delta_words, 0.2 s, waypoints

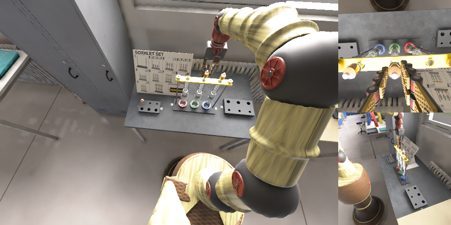R 217 583 519, 0 100 0, -99 0 10, 28. Base. Camera 1736, 0 91 42, 100 0 0

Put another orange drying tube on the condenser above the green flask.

R down 6 close 4 B500500500
